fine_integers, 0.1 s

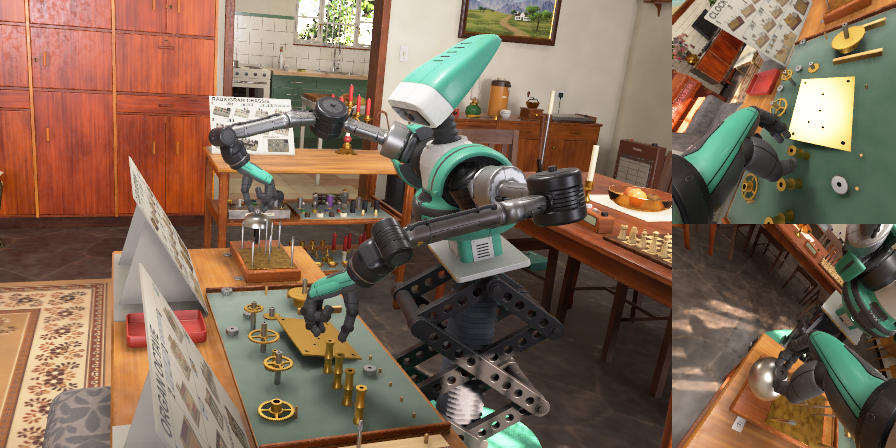R 560 -165 132, 0 -1 -100, -97 -24 0, 18, tips 15 30 124, 24 61 125, 6 64 125, -10 40 65, -21 39 58. L 433 517 89, 1 0 -100, -82 58 0, 31, tips 15 -24 124, 23 -70 125, 6 -70 125, -10 -40 66, -21 -39 60. Base. Camera 594 1579 595, -14 -95 -27, -99 12 8
55976,-16485,13206,24654,-19360,37,1759,1486,2961,12384,2393,6075,12516,645,6365,12480,-993,4008,6457,-2115,3936,5842,43312,51677,8881,-14420,27867,-56,3114,1540,-2364,12439,2337,-6958,12511,638,-6997,12512,-974,-4039,6630,-2133,-3903,5967,0,0,0

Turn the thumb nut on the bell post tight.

55908,-16430,13165,20086,-24057,12,178,1671,4651,11917,2221,5300,12232,563,5582,12202,-993,4008,6157,-2100,3935,5648,43300,51652,8919,-14419,27865,-55,3125,1577,-2383,12439,2334,-6953,12513,636,-6955,12506,-978,-4034,6553,-2098,-3914,5908,6,-1,1
